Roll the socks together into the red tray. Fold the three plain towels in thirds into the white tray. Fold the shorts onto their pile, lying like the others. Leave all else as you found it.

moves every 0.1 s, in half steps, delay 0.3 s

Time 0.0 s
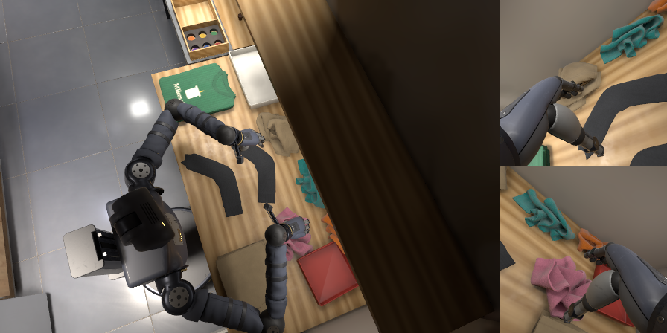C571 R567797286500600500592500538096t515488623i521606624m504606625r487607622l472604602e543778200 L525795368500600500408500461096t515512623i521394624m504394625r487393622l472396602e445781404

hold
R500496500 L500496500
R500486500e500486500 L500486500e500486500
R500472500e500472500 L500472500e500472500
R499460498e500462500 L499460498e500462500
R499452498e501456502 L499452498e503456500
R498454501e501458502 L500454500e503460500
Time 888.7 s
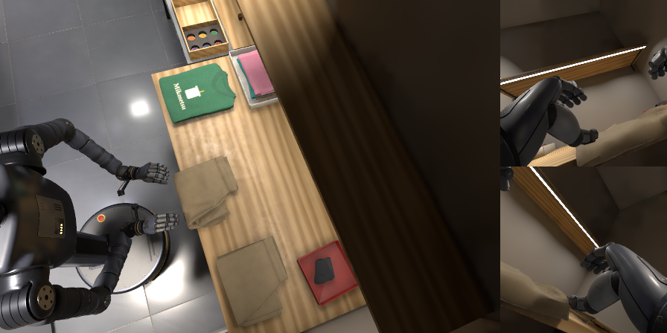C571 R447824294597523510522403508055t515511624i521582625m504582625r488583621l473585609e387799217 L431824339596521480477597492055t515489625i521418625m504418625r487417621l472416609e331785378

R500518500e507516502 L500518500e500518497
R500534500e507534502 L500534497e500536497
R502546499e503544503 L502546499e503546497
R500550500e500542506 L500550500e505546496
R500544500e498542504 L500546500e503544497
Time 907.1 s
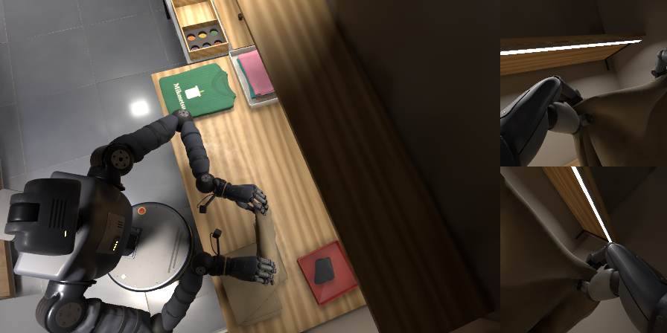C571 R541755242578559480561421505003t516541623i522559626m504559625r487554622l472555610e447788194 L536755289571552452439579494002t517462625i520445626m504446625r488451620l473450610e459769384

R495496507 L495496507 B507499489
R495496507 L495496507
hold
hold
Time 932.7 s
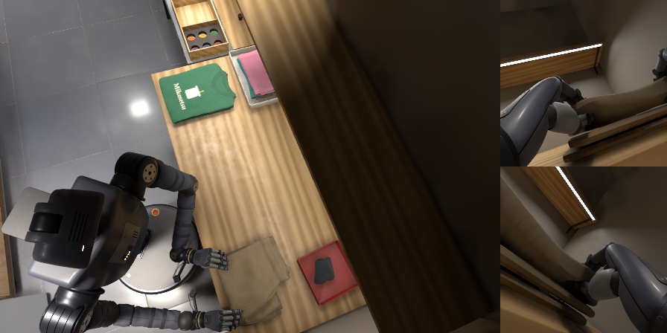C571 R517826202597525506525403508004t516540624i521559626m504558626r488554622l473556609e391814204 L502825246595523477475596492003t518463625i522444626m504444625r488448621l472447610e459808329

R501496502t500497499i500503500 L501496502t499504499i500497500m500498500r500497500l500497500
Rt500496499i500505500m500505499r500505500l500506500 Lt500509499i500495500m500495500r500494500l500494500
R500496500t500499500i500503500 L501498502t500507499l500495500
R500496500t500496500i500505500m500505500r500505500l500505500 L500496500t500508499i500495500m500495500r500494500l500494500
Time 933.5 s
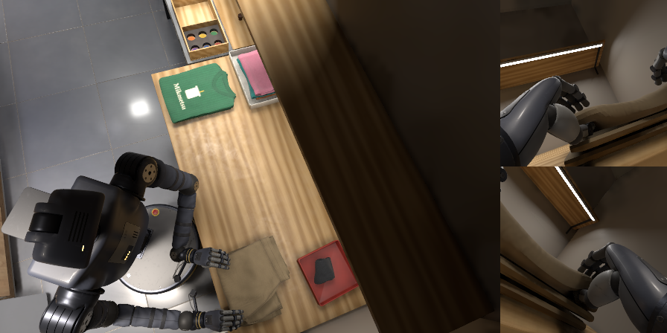C571 R517824202597525506525403508026t515526624i521567625m504568625r488568622l473570610e390814204 L502824247595523477475596492029t514477623i521432625m504433625r488432621l472430610e459808330

R486498493t501498500i500502500m500502500r500502500l500502500 L486500493t500506501i500498500m500498500r500498500l500498500
R483500493 L481502493
R481500493500500497500t500498500i500502500m500502500r500502500l500502500 L481502493t501505501m500498500r500498500
R483498493t500499500i500501500 L481500493i500499500m500499500r500499500
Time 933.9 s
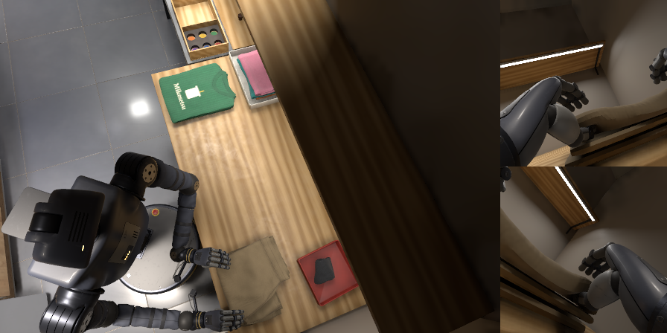C571 R517823202597525506525403508036t514521624i521572625m504573625r488573622l473575610e390814203 L502823246595522477476597492039t515481623i521427625m504427625r488427621l472425610e459808330

R483500493t500499500i500502500m500501500l500501500 L481500493i500499500m500499500r500499500l500498500
R483500493t500499500i500501500r500501500 L481500493502500499500i500499500m500499500r500499500e499502490
R481498493t500498500i500501500m500501500r500501500l500502500 L482500492i500498500r500498500e499502493
R483498493502500499500i500501500r500501500 L483498493t500499500m500499500r500499500e490504495
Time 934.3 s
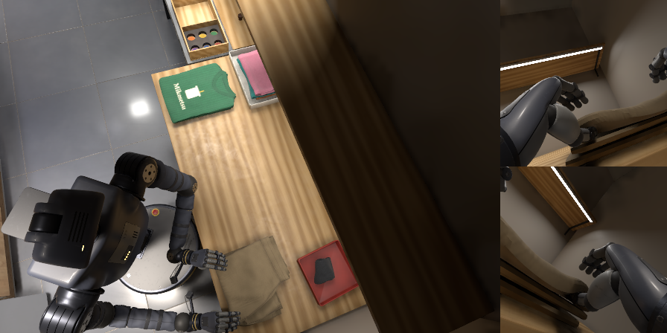C571 R513823200597524506524403508040t515519624i521575625m504575625r488575622l473577610e387814203 L498823245595521477476597492045t515486624i521426625m504425625r488425621l472424610e458809329

R482500495t500497500i500503500m500503500r500503500l500503500 L482498495t500499500i500497500m500497500r500497500l500497500e482506497
R478496493m500503500 L478496493e482506495
R474492491t500496500i500504500m500504500r500504500l500503500 L474494491t500501500i500496500m500495500r500496500l500495499e483506493
R471494491i500503500m500503500r500503500l500503500 L470492489499502498500m500497500r500497500e475508495
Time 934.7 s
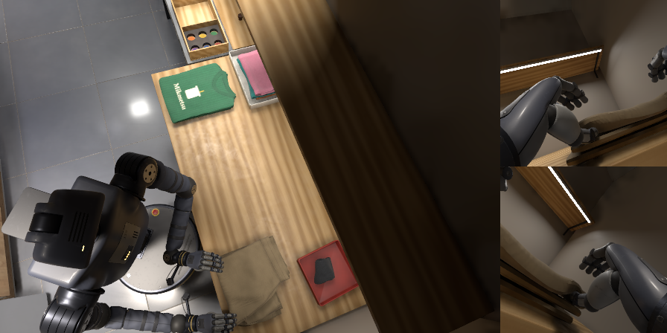C571 R510823199597524506523403508043t515517624i521576625m504576625r488576622l473579610e383813202 L494823243595521477477597493047t515487624i521424625m504424625r487423621l472422610e456810327

R470494489t500496500i500503500m500503500r500504500l500503500 L470492489t500503500i500496500m500496500r500496500l500496500e465510499
R471492491t500496500i500503500m500503500r500504500l500503500 L469492492500500500500t500503500i500497500m500497500r500497500
R472492492m500503500 L472492492
R483496496 L482494495r500499500
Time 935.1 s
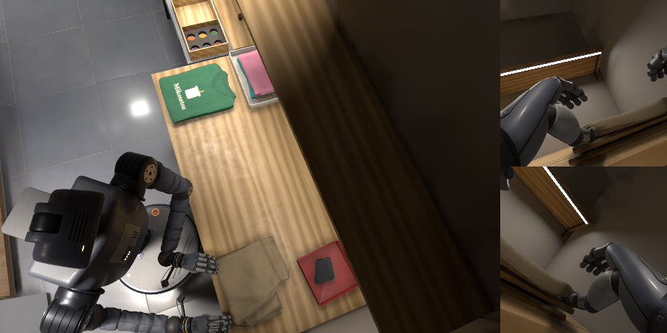C571 R504822197597524506523403507051t515514624i521580625m504580625r488580622l473582610e378812201 L489822241595521477477597492052t515487624i521420625m504419626r487420621l472417609e452811326

R495498497i500501500
hold
hold
hold
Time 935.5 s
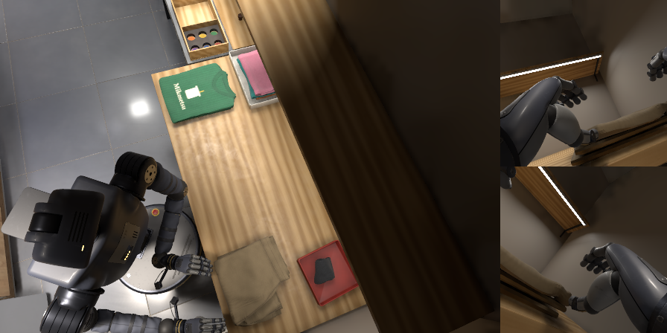C571 R499820195597524506523403507057t515510624i521583625m504583625r488584622l473585610e373811200 L483820240595521477477597492057t515489624i521417625m504417625r487417621l472414609e447812325

hold
L502502499
hold
hold
hold
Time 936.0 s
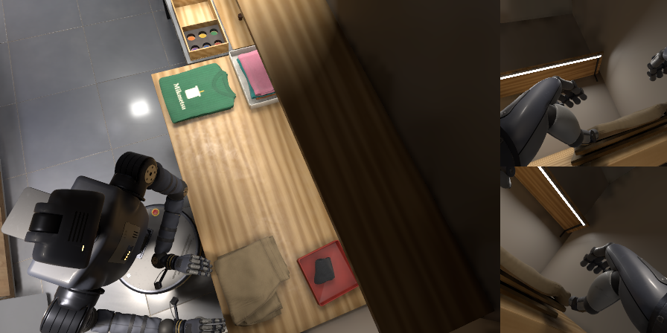C571 R499820195597523506523403507058t515510624i521583625m504583625r488584622l473585610e373811200 L483820240595521477477597492057t515489624i521417625m504417625r487417621l472414609e447812325

R498494501t500497500i500503500m500503500r500503500l500503500 L498494501t500503500i500497500m500497500r500497500l501498500
R498490501498500501500t500496500i500504500m500504500r500504500l500504499 L496490501t500504500i500496500m500496500r500496500l500496500
R496488501t500495500i500505500m500505500r500505500 L496488501500500503500t500505500i500495500m500495500r500495500l501498500
R496486501500500503500l500502499 L497488500l500497499
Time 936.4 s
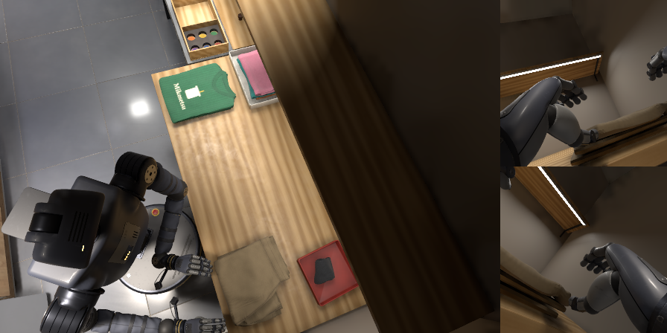C571 R499820195597523506523403507058t515510624i521583625m504583625r488584622l473585610e373811200 L484820240595521477477597492057t515489624i521417625m504417625r487417621l472414609e447812325

R497486500500500503500t500495500i500505500m500505500r500505500l499507498 L498486501500500503500t500505500i500495500m500495500r500495500l500495498
R497486500l499507498 L496488501l499495498
R497488500498500501500t500495500i500505500m500505500r500505500l499507497 L496488501498500501500t500506500i500494500m500495500r500494500l499494498
R497488500l499505498 L497488500498500501500r500496500
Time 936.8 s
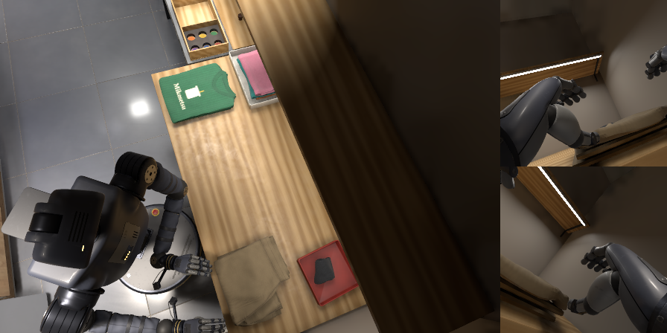C571 R498818195597525506525403508069t515505624i521589625m504589625r487589622l474587610e371810199 L483818240595522477476597492068t515495625i521412625m504411625r487411621l473411609e447812326

R496486501500500503500t500495500i500505500m500505500r500505500l500505498 L497486500497500503500t500506500i500495500m500495500r500495500l500493497
R496488501500500503500 L497486500i500496500m500496500r500496500
R497486500498500501500t500494500i500505500m500506500r500505500l500504498 L496488501500500503500t500505500i500495500m500494500r500495500l500495498
R497488500498500501500 L496488501t500504500r500496500
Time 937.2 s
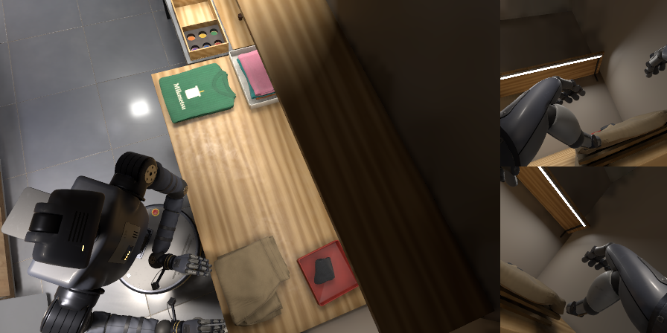C571 R497815195596526506526404509080t515499624i521594625m504594625r487595622l472596607e370809198 L482815240594523476474596491080t515501625i521405625m504406626r487405622l472405607e447812327

R497486500500500503500t501495499i500505499m500505500r500505500l500504498 L497488500500500503500t500505500i500496500m500495500r500495500l500496498
R496488501500500503500m500504500r500504499 L497486500t500504499i500496500m500496500r500495500l500496498
R496488501t500495499i500505499m500505500r500506499l499505497 L497486500498500501500t500504499i500496499m500495500r500495500l500495497
R497488500498500501500 L497488500498500501500
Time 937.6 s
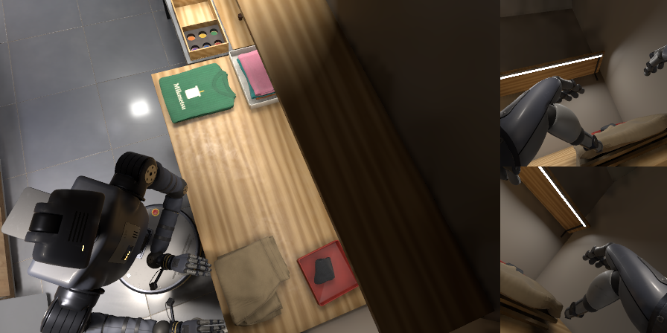C571 R497812196596528506527404509092t514493624i521600625m504601625r487600622l472599605e368808197 L481812240594525476472596491093t515507624i522399625m504400626r487399622l472401605e447812327

R500492500 L498492501
hold
Ll499498499
hold
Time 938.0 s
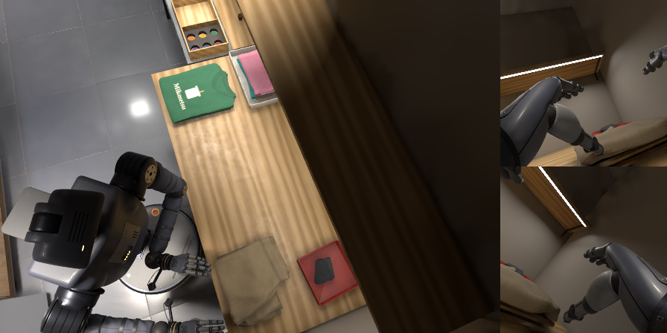C571 R496810195595529505529405510096t515488623i521606624m504606625r487607621l472602603e366808196 L481810240594526476471595490096t515512623i522395625m504394626r487393622l473397603e447813327

B499500500
B493500500
B480500499
R496496501500500500500 B466500495
B453501488
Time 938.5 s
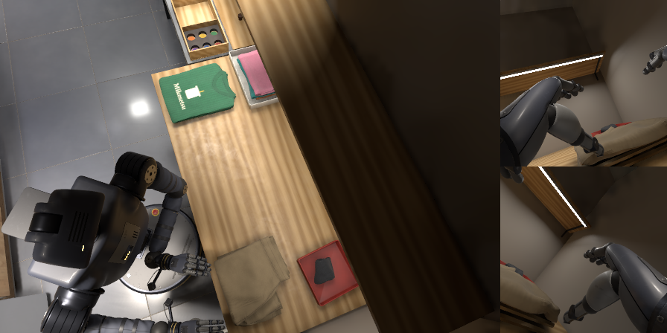C571 R496810196595529505529405510096t515487623i521606624m504606625r487607621l472602603e366808196 L481810240594526476471595490096t515512623i522395624m504394626r487393622l472396602e446812328

R491496502 B445502487
B440502488
B440502491
B444502493
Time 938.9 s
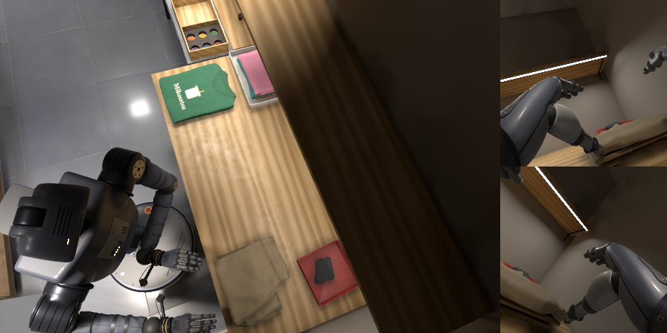C571 R485810201595530507529405510096t515487623i521606624m504606625r487607621l472602603e355807199 L469810245594526478471595489096t515512623i522395624m504394626r487393622l472395602e433812332

B452503494
B462503495
B475502498
B489502501
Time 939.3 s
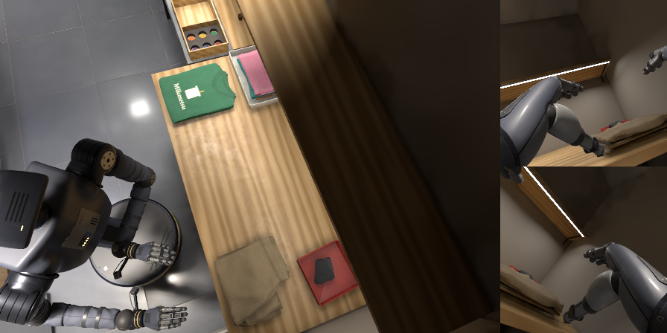C571 R462810207595530506529405510096t515487623i521606624m504606625r487607621l472602603e329807207 L446810251594526477471595490096t515512623i522395624m504394626r487393622l472395602e409812339

hold
hold
hold
hold
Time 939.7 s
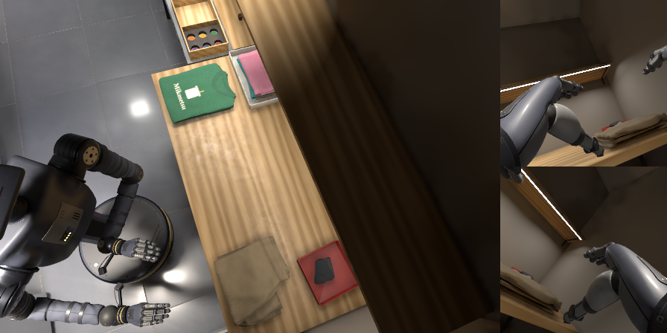C571 R447809210595529505529405510096t515487623i521606624m504606625r487607621l472602603e317807211 L432809254594526476471595490096t515512623i522395624m504394626r487393622l472395602e398812342

hold
hold
hold
hold
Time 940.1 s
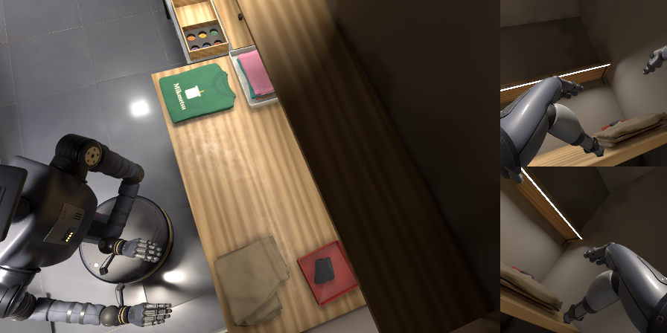C571 R447810210595530505529405510096t515487623i521606624m504606625r487607621l472602603e318807210 L432810254593526476471595490096t515512623i522395624m504394626r487393622l472395602e399812342

hold
B500500500
hold
hold
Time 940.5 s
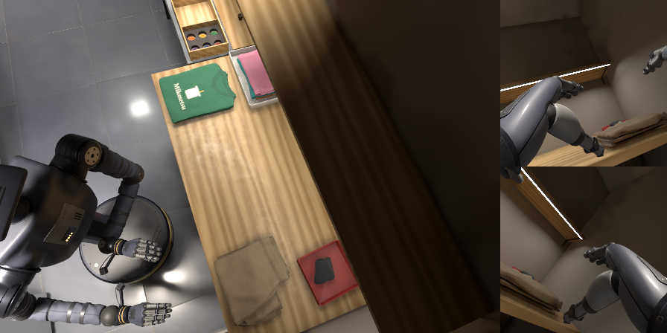C571 R448810210595530505529405510096t515487623i521606624m504606625r487607621l472602603e318807210 L433810254594526476471595490096t515512623i522395624m504394626r487393622l472395602e399812342

hold
hold
hold
hold
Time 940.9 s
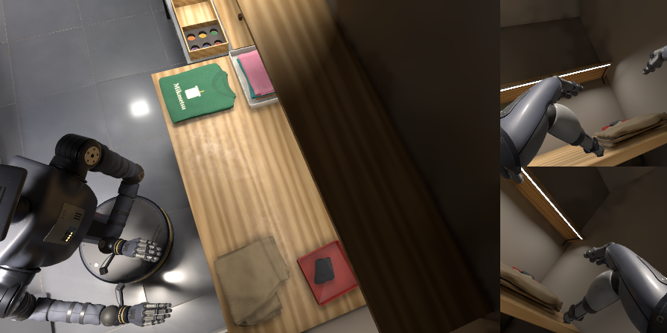C571 R448810210595530505529405510096t515487623i521606624m504606625r487607621l472602603e318807210 L433810254594526476471595490096t515512623i522395624m504394626r487393622l472395602e399812342

hold
hold
hold
hold
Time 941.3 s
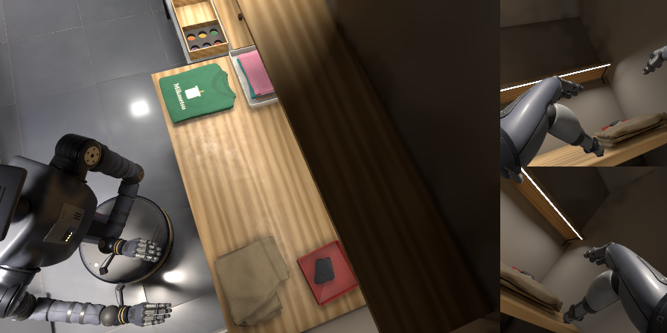C571 R448810210595530505529405510096t515487623i521606624m504606625r487607621l472602603e318807210 L433810254594526476471595490096t515512623i522395624m504394626r487393622l472395602e399812342

done
